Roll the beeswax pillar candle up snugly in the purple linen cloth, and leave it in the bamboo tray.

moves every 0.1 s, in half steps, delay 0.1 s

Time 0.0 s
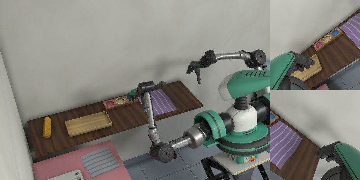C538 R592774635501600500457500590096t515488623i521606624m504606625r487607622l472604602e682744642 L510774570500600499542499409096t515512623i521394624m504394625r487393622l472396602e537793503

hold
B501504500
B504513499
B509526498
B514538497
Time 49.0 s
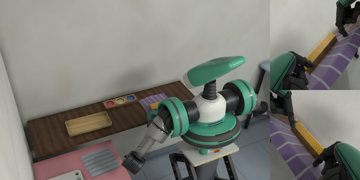C538 R574853647459581542431442543029t516515625i516574626m506544575r490540567l479539559e694810602 L537854630497580559484558420045t516488625i515398625m506456574r490460566l479461560e501815505

R501494496i500494500 L501494496
R502496494t500498500i500493500 L502496497t500498500
R502496494498500499500i500493500 L502496497498500499500
R502494497i500493500 L503496495
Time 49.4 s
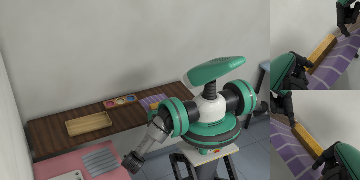C538 R574853646459581542431442543027t515514625i515568626m506544575r490540567l479539559e694810602 L537853629496581559484558420044t516486625i515398625m506456574r490460566l479461560e501814504

R502494497i500493500 L502494497t500498500
R501496496i501493500 L502494497
R501496496i501493500 L502494497
R501494496i501493500 L502496494
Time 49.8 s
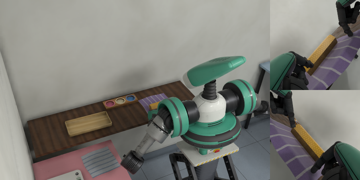C538 R575852645459581542430443543023t515514625i516559626m506544575r490540567l479539559e695809603 L538852628497581558484557420042t516484625i515398625m506456574r490460566l479461560e500813504

R502494494i501493499 L502496494
R502496494499500497500i501493499 L503496495t500499500
R502496497t500504500i500497499 L502494497t500501500i500503501
R501496498t500510499i501494498m500500499r500500499 L502494497t500503500i500501500
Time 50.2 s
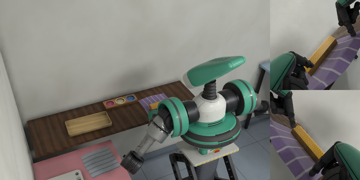C538 R575851644460581542430443543019t515514625i517552626m506544575r490540567l479539559e695809603 L538851627497581558484557420041t516483625i515398625m506456574r490460566l479461560e500813503

Rt501516498i502489496m500500497r500500497l500500497 L502496497497500501500t500499500i500504500
Rt501518497i502487495l501500497 L502496497
R500498500t501514498m500500497r500500497 Lt500499500
Rt500510498m500500497r500500497l501501498 Lt500499500
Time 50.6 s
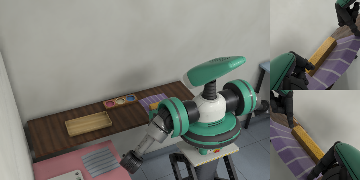C538 R575850643460582542430444543001t516527623i519541622m506544572r490540564l479539557e695808603 L539850626497582557484556419038t516483625i515405627m506456574r490460566l479461560e499812503

Rm501500497r500500497l500500498 Lt499499500
Rt501510498m501500497r500500497l500500498 L500498500i500494498
Rt501511498m500500497r500500497l500500498 Lt500498500i500492498
Rm500500497l500501498
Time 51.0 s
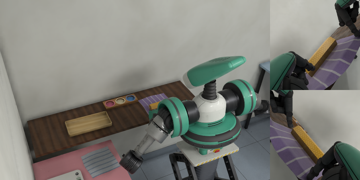C538 R575850644460582542430444543000t515529624i520541622m507544569r490540561l479540555e695808603 L539850626497582557484556419036t515482625i515406627m506456574r490460566l479461560e499812503

Rm500500497r500501497l500501498 Lt500498500
Rm500500497l500501498 Lt500498500
Rm500500497 Lt500498500
Rm500501498r499501499l500501499 Lt500498500
